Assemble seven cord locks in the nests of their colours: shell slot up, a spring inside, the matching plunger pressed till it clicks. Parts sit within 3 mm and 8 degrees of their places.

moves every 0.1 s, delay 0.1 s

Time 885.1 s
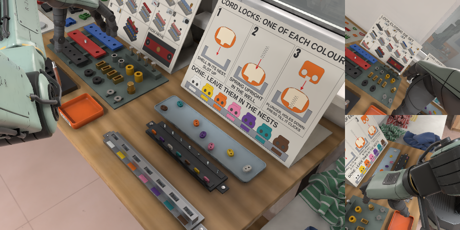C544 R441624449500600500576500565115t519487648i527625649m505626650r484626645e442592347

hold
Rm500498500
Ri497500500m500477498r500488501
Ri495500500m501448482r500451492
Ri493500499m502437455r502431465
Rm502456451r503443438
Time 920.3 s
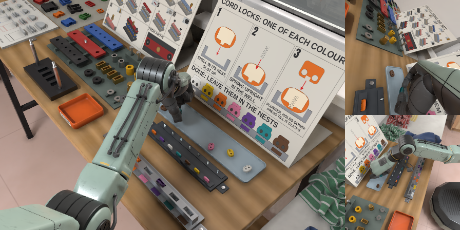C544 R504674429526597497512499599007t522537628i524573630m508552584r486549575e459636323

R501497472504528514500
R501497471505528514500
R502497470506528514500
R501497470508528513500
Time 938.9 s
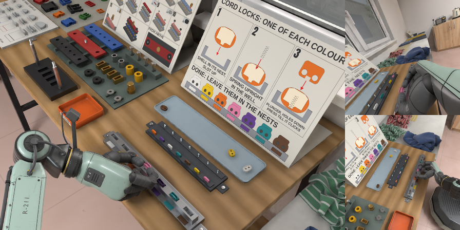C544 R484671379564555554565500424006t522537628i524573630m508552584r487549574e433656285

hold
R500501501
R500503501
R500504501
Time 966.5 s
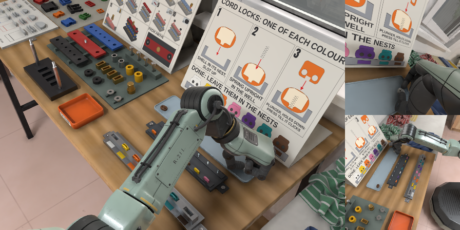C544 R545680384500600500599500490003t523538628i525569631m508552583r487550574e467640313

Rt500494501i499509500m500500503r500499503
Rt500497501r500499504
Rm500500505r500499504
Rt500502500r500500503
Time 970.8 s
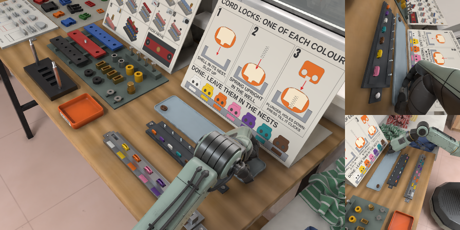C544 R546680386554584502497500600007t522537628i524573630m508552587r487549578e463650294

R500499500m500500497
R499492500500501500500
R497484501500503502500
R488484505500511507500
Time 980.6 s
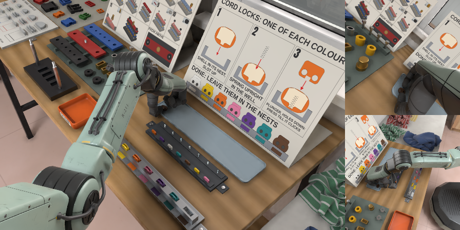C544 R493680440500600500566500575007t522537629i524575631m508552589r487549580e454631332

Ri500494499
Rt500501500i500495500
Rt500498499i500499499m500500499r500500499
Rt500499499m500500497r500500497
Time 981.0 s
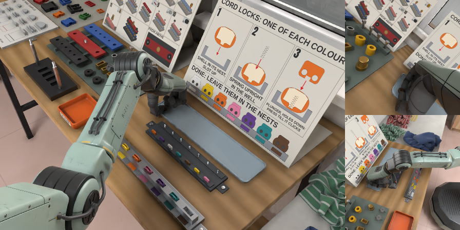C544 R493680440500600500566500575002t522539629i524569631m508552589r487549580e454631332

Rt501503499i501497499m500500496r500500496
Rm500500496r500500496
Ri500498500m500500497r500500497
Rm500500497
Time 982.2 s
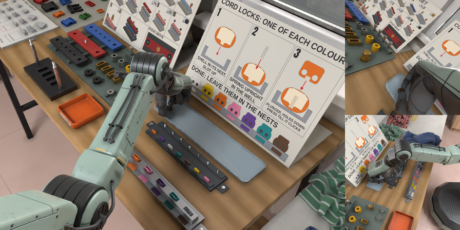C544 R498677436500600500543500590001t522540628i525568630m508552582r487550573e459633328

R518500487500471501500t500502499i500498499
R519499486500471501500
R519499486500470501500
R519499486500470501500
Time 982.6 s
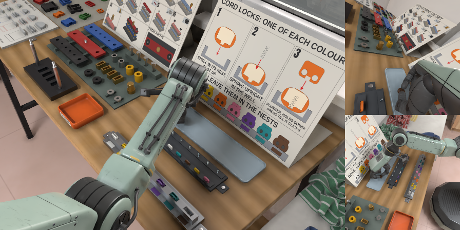C544 R505677430501600499501501600001t522540628i525568630m508552582r487550573e469631326

R519499486500471501500
R518499487500472501500
R515502489500476501500
R510508492500484501500
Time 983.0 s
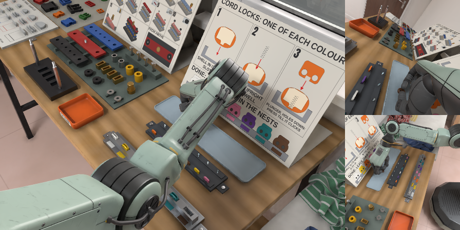C544 R513677424500600500457500590001t522540628i525568630m508552582r487550573e481621329

R505510495500492500500
R502506498
hold
R500501500
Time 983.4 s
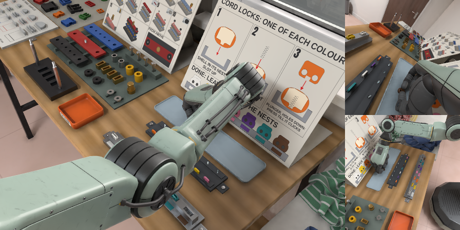C544 R516680422500600500444500583001t522540628i525568630m508552582r487550573e486614332

hold
Rt500501500i500499500
Rt500501500i500499500
Rt500499500i500501500
hold
Rt500498500i500502500
Rt500498500i500502500
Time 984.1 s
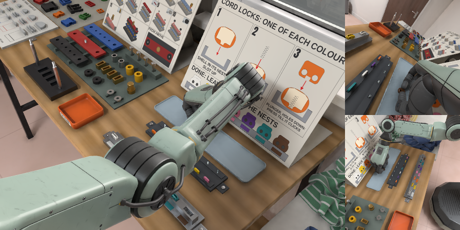C544 R516680422500600500444500583002t522539628i525569630m508552582r487550573e486614332

Rt500494501i499505500
Ri499508500m500500503r500499503
Rt500497500m500500505r500499505
Rt501500500m500500505r500499505
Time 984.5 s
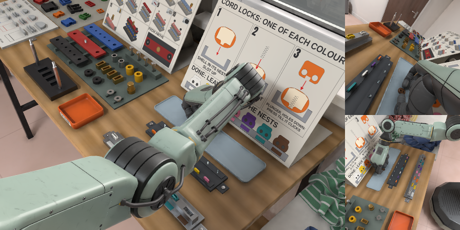C544 R516680422500600500444500583011t522534629i524576630m508552584r487549575e486614332

Rm499500504r500500503
Rr500500502
hold
hold
R500493500501503499500
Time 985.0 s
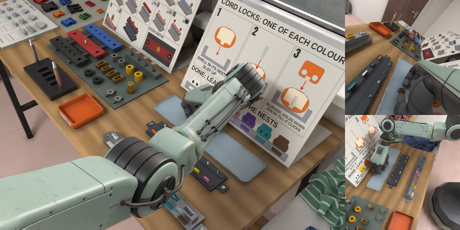C544 R516680422500600500444500583011t523534629i524578630m508552589r487549579e486614332

R500487500501508497500
R499491499502512495500
R498496498503516494500
R498500498503518494500
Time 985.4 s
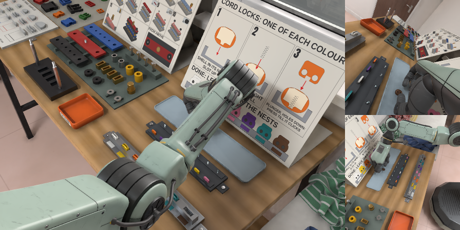C544 R516676422506600502456500590011t523534629i524578630m508552589r487549579e482622328

R499500499502521492500
R499499500502525490500
R498498500502528489500
R498499500501529488500
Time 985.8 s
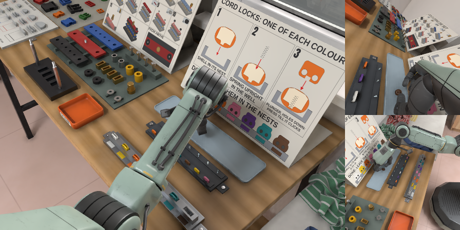C544 R517676422518598502490500599011t523534629i524578630m508552589r487549579e471634320

R498500501499528488500
R498500501497527488500
R499499501496527488500
R499500502495528489500
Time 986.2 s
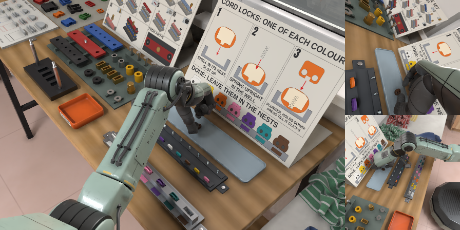C544 R517675421533594489532500595011t523534629i524578630m507552589r487549579e460638320

R500499502494527490500
R500499502493526490500
R500501502493523492500
R500504502495517494500
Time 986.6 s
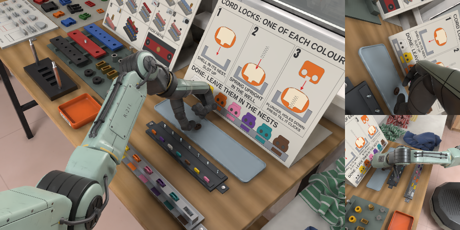C544 R517675421536587467567500574011t523534629i524578630m508552589r487549579e455632330

R500505501496510496500
R500503500498504498500
hold
R500500500500500500500
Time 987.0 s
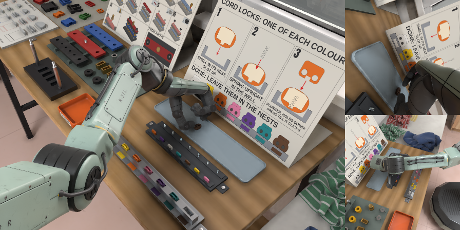C544 R517677421535584459576500565011t523534629i524578630m507552589r487549579e454624339

R500500500
hold
R500501499500502500500
R500503499500506500500
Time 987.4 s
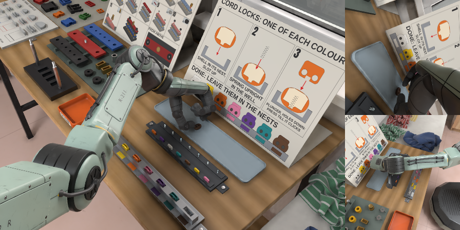C544 R517677421535584458576500564011t523534629i524578630m507552589r487549579e454624339

R500505500500507500500
R500507500500505500500
R500507500
R500503500
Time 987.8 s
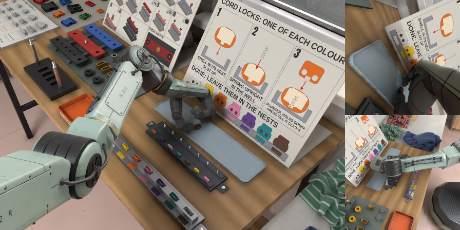C544 R517679420531584456582500558011t523534629i524578630m508552589r487549579e455620342

R500501500500500500500
hold
hold
Rt500503500i500497501
Rt499505500i500496501
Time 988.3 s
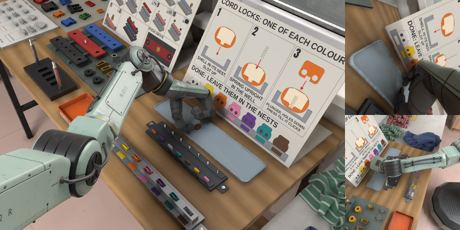C544 R517680420532584456582500558011t523534629i524578630m508552589r487549579e455619342

Ri500495500
Rt500503500i501495500
Rt500497500i500497500
Rt501499499i501498499m500500499r500500499
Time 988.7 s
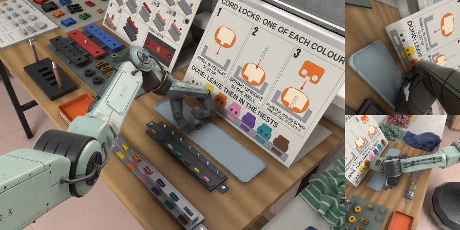C544 R517679421532584456582500558005t522538629i524574631m508552589r487549579e455619343

Ri500499499m500500497r500500497
R500498498500501501500t500502499i500498499
R500490496501502501500m500500497r500500497
R500486491505506503500m500501497
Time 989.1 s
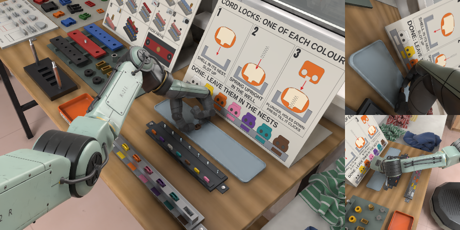C544 R517679420531584456582500557006t522537629i524573630m508552587r487549577e455619342

R499489482510511506500r499501498
R499493475513514507500
R499495472514516507500
R499496470516518507500
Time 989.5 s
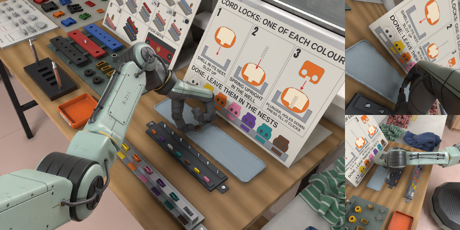C544 R516675414519592464589499545007t522537629i524572630m508553584r486550574e455628334

R499496468518518507500
R498496465519519505500
R497496464519521504500
R496496462521522503500
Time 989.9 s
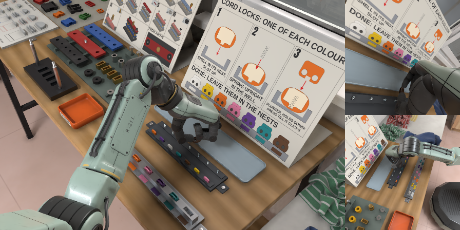C544 R514673401503599489598499520007t522537629i524573630m508553584r486550574e455640319

R495497461523522501500
R495497459523523498500
R494497459523524497500
R493498459523524494500
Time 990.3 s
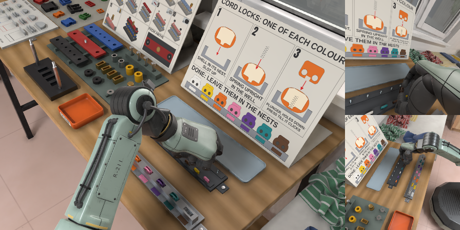C544 R512671385504597522599499486007t522537629i524573630m508553584r486550574e449651299

R492499460523523492500
R491499462521523490500
R492499464520522489500
R492500466518521487500
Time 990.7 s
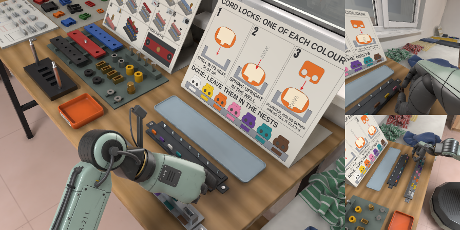C544 R510669369527583549588500453007t522537629i524573630m508553584r486550574e439657277

R492500467517521486500
R493502471515519487500
R495508480510513490500
R497510490505507494500
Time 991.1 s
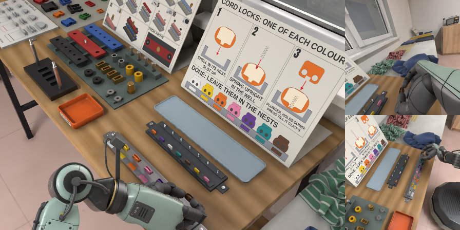C544 R508668354557561555570500428007t522537629i524573630m508553584r486550574e434658262

R499506497502503497500
hold
hold
R500503500
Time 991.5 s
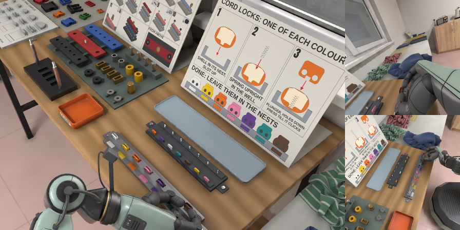C544 R507671352564555554565500424007t522537629i524573630m508553584r486550574e434658259

R500505500
R501505500
R501505500
R500504500
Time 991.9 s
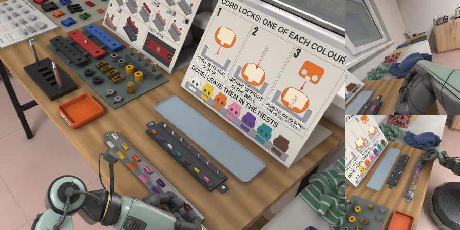C544 R507672352564555554565500424007t522537629i524573630m508553584r486550574e434658259

R500502501
hold
R500500500
R499500499
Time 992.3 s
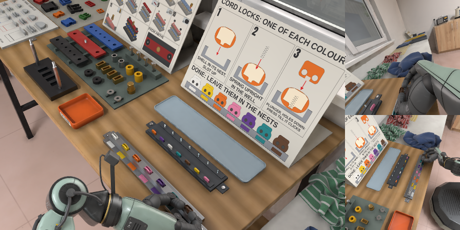C544 R508673352564555554565500424007t522537629i524573630m508553584r486550574e434658259

R499500498
R500500499
R500500501
hold
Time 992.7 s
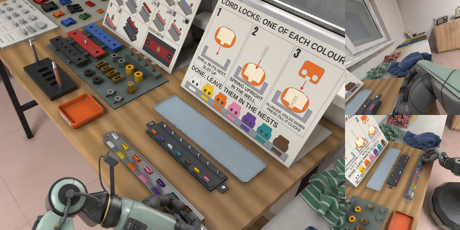C544 R507673352564555554565500424007t522537629i524572630m508553584r486550574e434658259

R500501500
hold
hold
hold
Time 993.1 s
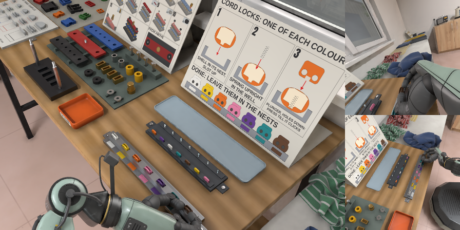C544 R507674352564555554565500424007t522537629i524572630m508553584r486550574e434658259

Rt500501500i500499500
Rt500499500i500501500
hold
Rt500498500i500502500
Rt500498500
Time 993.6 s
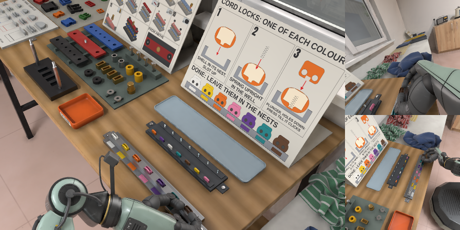C544 R507674352563555554565500424007t522536628i524573630m508553584r486550574e434658259

hold
hold
hold
R500490502499500501500t500503500i500496500m500499506r501499505
R499481507498497502500t500505500i501495500
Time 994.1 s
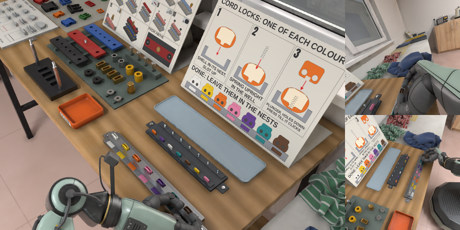C544 R507673352563555554565500424010t522535628i524574631m508553584r486550575e434658259

R497484522494490507500i500496500r500499504
R495493537489483511500t500503500
R494498547485479512500t500502500
R493500552483477512500t500503500
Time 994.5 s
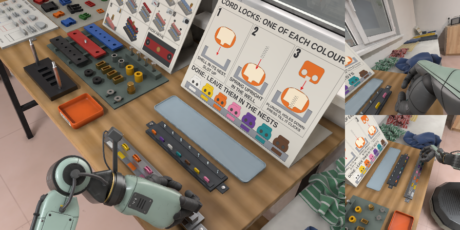C544 R505669364546569556578500437002t523540628i524570631m508552589r486548579e435658266

R493500553481476511500t500499500i500498500
R492501554480476510500t500500499i500498499m500501498r500500498
R491501555479476508500t500502500i500500499m500501500r500500501
R491501555479476506500i500501500r500500501
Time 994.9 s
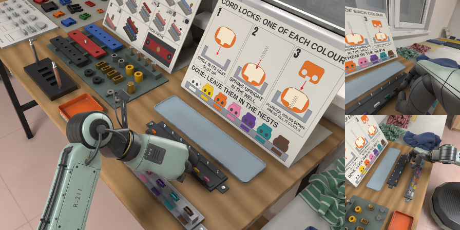C544 R500670387515589544595499468001t522540628i524569630m508552588r486548579e441655288

R491501554480476504500
R491502553480477502500
R491502550481478500500
R490503545483480499500
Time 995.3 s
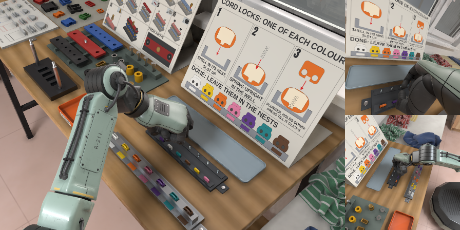C544 R496671407501598519600499499000t523543628i524570631m508553589r486548580e446645313

R492507532488486499500
R496512517494493499500
R499511505
R500505501500499500500
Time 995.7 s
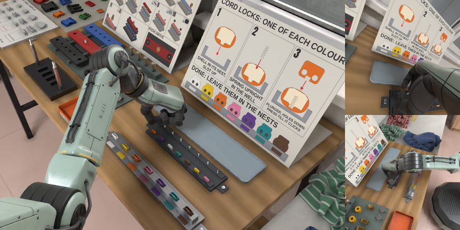C544 R493675420500600499598501521000t523543628i524570631m508553589r486548580e448636327

R500501500
hold
hold
R500504499
R500509499
